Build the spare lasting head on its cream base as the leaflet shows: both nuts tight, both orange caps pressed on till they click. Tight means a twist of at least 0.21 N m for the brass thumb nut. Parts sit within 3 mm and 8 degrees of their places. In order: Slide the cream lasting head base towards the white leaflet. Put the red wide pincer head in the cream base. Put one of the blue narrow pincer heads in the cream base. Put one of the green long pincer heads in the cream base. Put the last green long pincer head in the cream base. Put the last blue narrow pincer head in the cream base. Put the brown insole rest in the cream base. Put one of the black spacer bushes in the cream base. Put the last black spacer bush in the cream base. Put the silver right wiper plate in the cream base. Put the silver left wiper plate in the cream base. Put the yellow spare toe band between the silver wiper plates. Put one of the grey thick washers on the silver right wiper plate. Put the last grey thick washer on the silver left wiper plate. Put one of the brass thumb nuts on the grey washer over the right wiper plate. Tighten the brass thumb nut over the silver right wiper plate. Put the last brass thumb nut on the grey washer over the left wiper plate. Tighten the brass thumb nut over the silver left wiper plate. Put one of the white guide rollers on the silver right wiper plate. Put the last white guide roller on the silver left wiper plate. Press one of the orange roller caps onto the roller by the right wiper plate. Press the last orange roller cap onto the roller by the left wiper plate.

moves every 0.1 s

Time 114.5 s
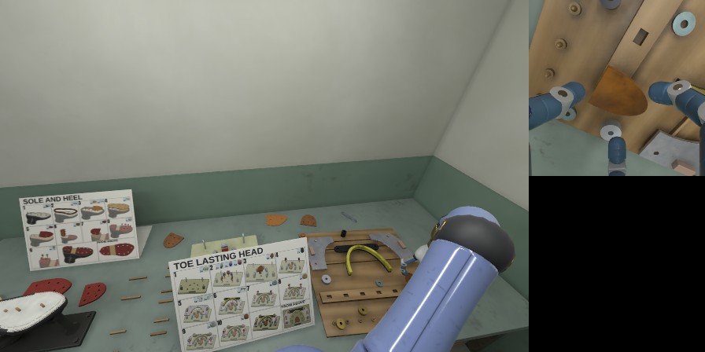C533 R639677356500600500491500600064t500460646i534520647m466520647e588572308

R500510499
R500518499
R500521500
R500517500
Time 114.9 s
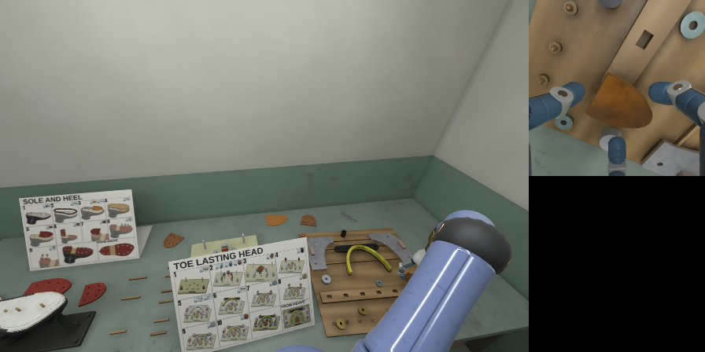C533 R639683356500600499491501600064t500460646i534520647m466520647e589575310

R500510500
R500503500
hold
Rt500503500i497498500m503498500
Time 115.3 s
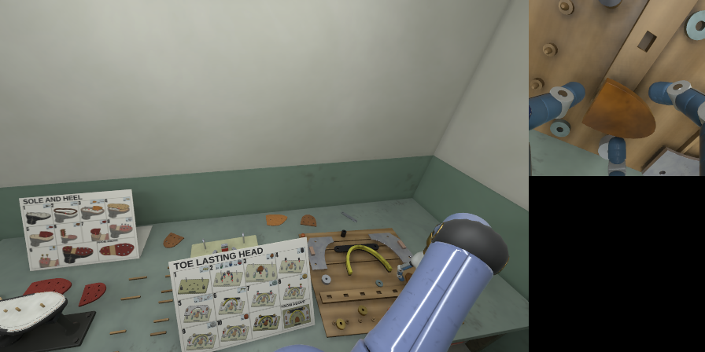C533 R639686356500600500491500600064t500460646i534520647m466520647e590576310

Rt500509500i492495500m508495500
Rt500512500i489494500m510494500
Rt500503500i498499500m501499500
Rt500505499i493496498m507496498
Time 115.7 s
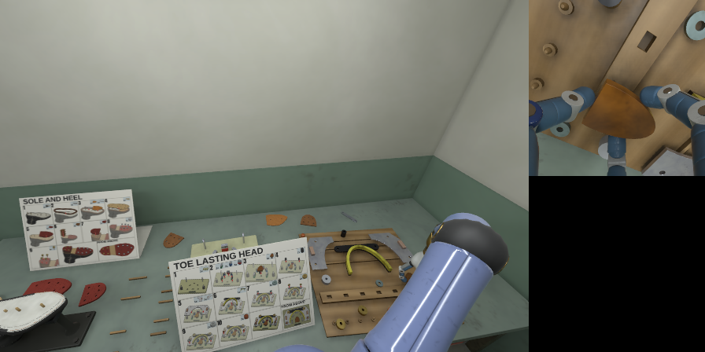C533 R639686356500600500491500600047t500469647i527516647m473516647e590576310

Rt500509496i486492494m514492494
Rt500517494i478487490m522487490
hold
hold
Rm520490491
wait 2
R500491500
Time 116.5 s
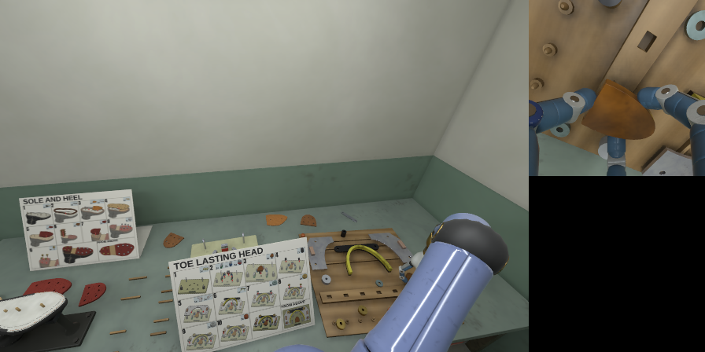C533 R639686356500600500491500600042t500471646i525514646m474514646e590576310

R499481500
R494473502
R487469505
R475466511
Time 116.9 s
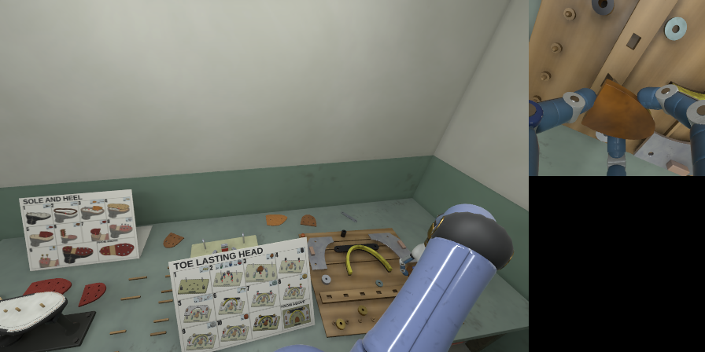C533 R635674358501600500491500600042t500471646i525514646m474514646e586571309

R464467515500500501500
R457471518500499501500
R455475519
R454477520
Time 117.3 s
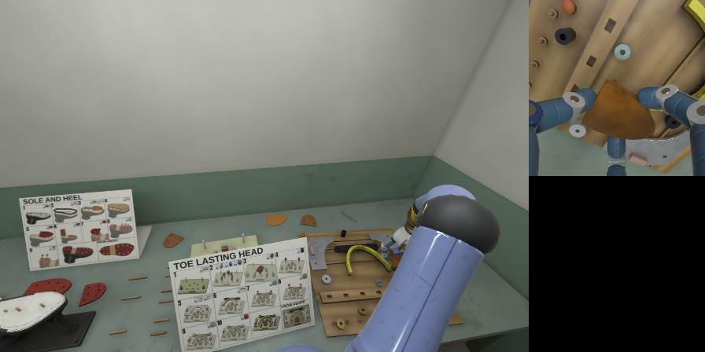C533 R617663365500600500490500599042t500471646i526514646m474514646e575561308

R453478520500499500500
R452479521i479490491
R452480520499499501500
R452480520499499501500
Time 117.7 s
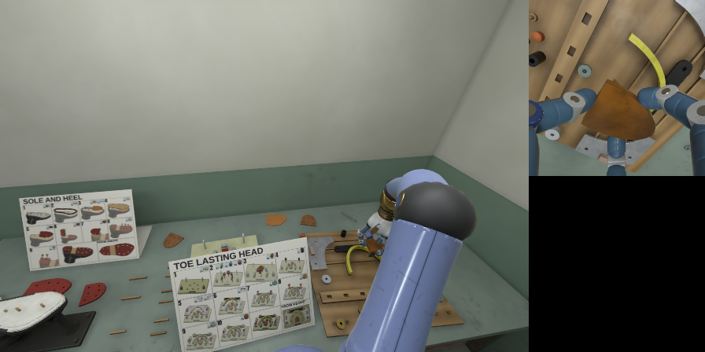C533 R597654374500600500489500599042t500471646i525514646m474514646e565555309

R452480520
R452481519500499500500
R452481519
R450484518500499501500
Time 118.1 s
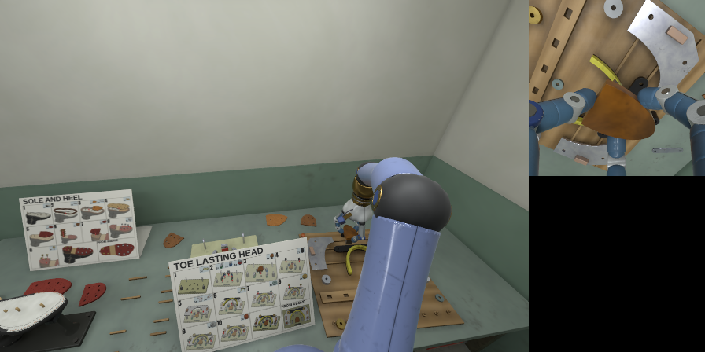C533 R580647381501600500488500599042t500471646i525514646m474514646e555552310

R448486516
R446490513500499500500
R447494511500499500500
R445498508
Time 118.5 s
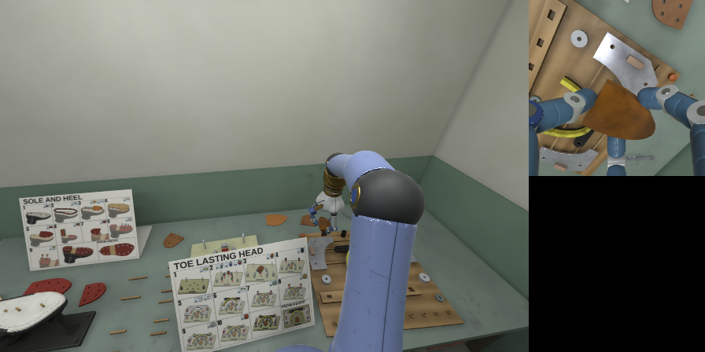C533 R555643387501600500486500599042t500472646i525514646m474514646e547551311

R445501506500499501500
R445505503500498500500
R445509500
R446512497
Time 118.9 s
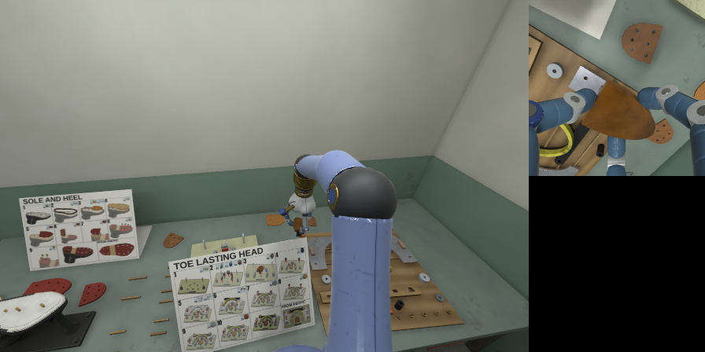C533 R532646388501600500485500599042t500472646i525514646m474514646e539552313

R448514496500499501500
R449516494
R448518493e484506507
R449519492500499500500
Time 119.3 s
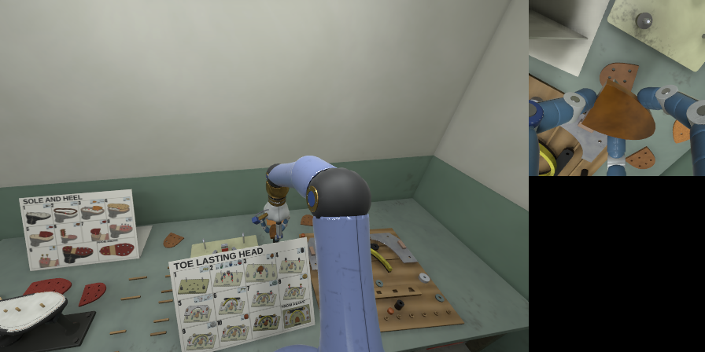C533 R510653386500600500484501599042t500472646i525514646m474514646e531553316

R449519492
R449519492
R449519492501499501500i479491491m521490491
R451519492
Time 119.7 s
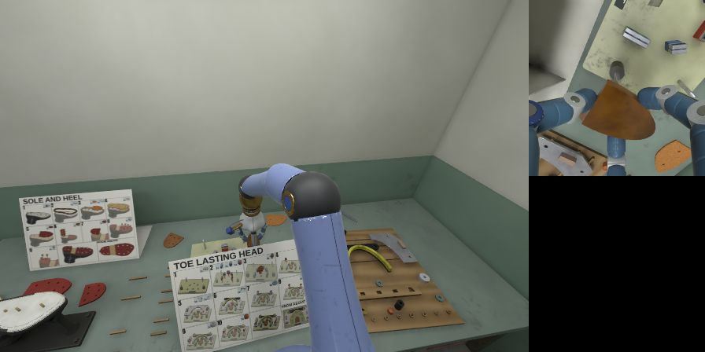C533 R489662383500600500482500598042t500472646i525515646m474514646e522558319

R453519493
R456521493500499500500
R460523494
R465525494
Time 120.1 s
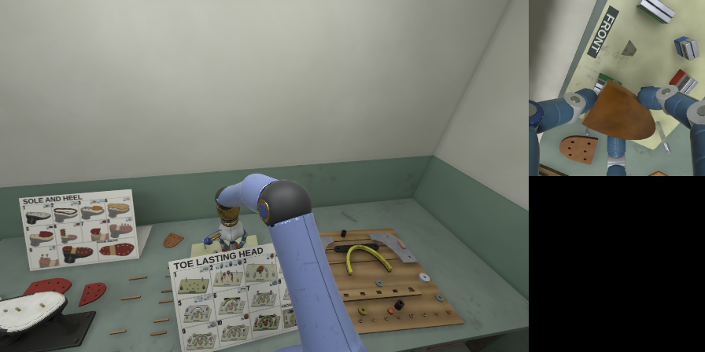C533 R471671380501600500481500598042t500472646i525515646m474514646e511564323

R470525495
R479524497
R489520499
R496512500
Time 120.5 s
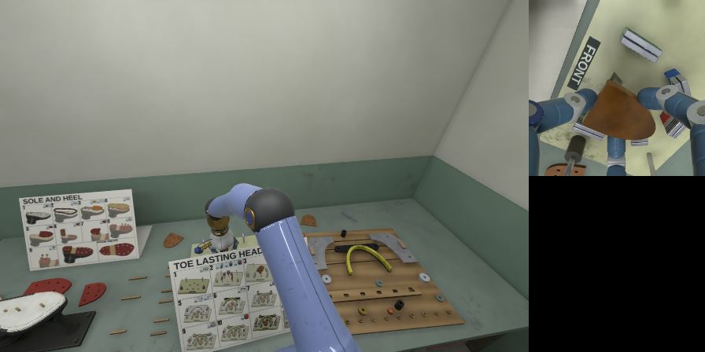C533 R464680379500600500481500598042t500472646i525515646m474514646e504571326

Rm522491491
R500499499500499500500
hold
hold
R501500500
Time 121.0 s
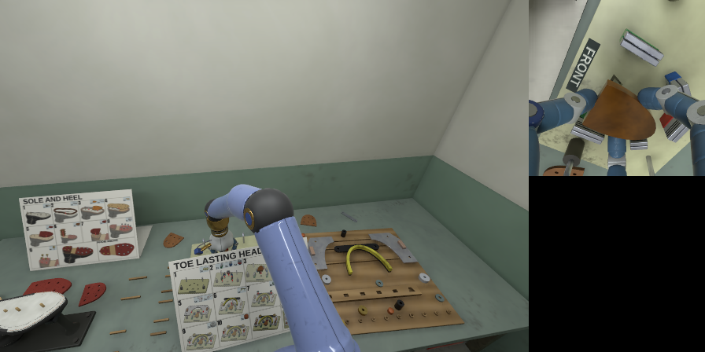C533 R463681379500600500481500598042t500472646i525515646m474515646e504572326

R501501499501499500500
R501503499501498500500
R500504499
R500504500
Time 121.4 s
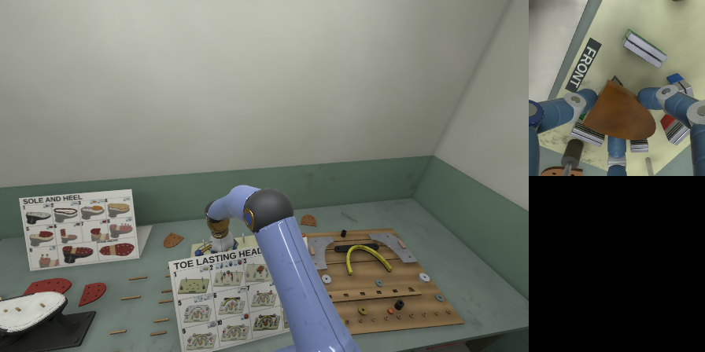C533 R463682378500600501479499598042t500472646i525515646m474515646e504572326

R500504500i478492491
R500504500
R500505500
R500505500
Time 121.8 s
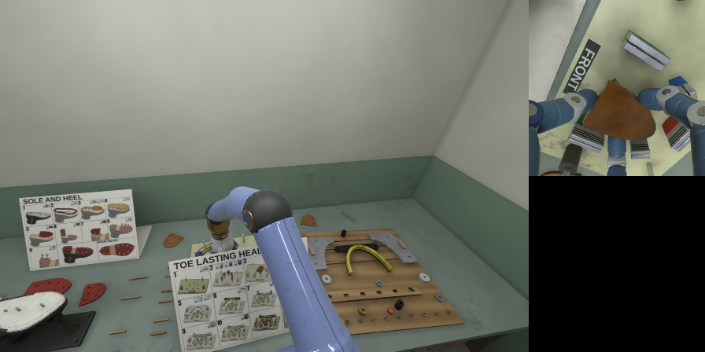C533 R463684378500600500479500598042t500472646i525515646m474515646e503573327

R500504500
R500503500
R500502500
hold
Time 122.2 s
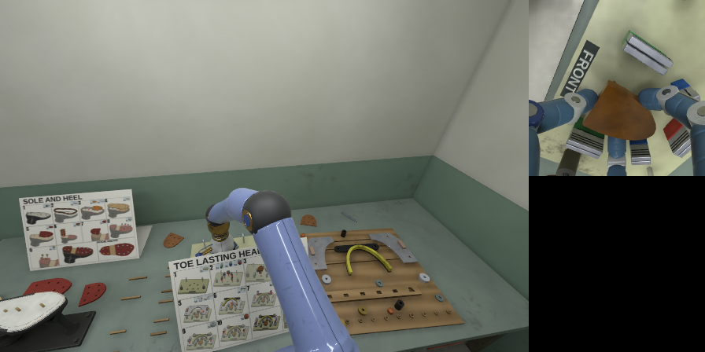C533 R463686379500600501479500598042t500472645i525515646m474515646e503574327

hold
Rt500507498i489495496m512495496
Rt500499500i499500500m501500500
Ri501500500m499500500
Rt500498500i501501500m499501500
Rt500498500i501501500m499501500
Rt500497500i502501500m498501500
Rt500494500i505503500m495503500
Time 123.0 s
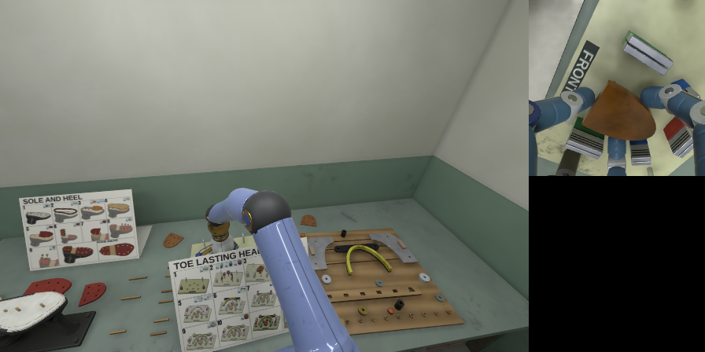C533 R463686378500600501479500598048t500469646i528517646m472516646e503574327

Rm496502500
Rt500496501
Rt500498501
R500495500i501500500
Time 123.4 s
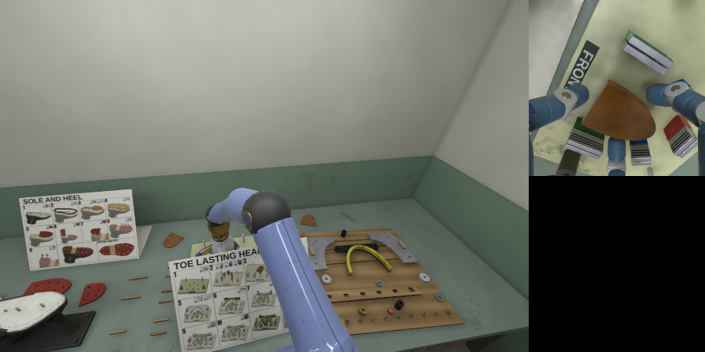C533 R463686378500600501479500598058t500463647i532519646m468518646e503574327

R500487500t500499500
R506479502
R517474506
R530476512500501500500t500506500i495497500m505497500
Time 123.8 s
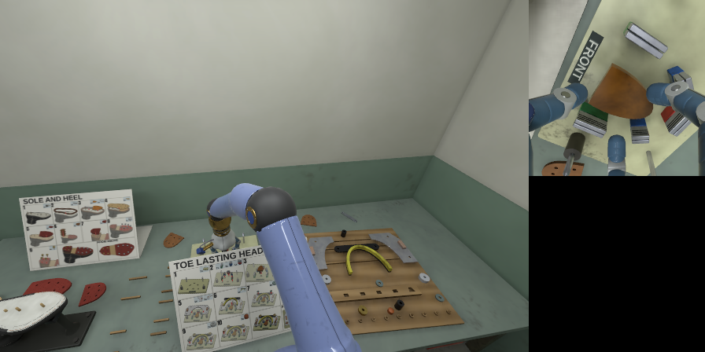C533 R466678380500600501479499598059t500462647i533519646m468518646e506569325

R542482517500502500500t500512500i491494500m510495500
R549489520500502500500t500503500i498499500m502499500
R552494521500502500500t500505498i493496498m507496498
R553497522499502500500t500502500i498499500m502499500
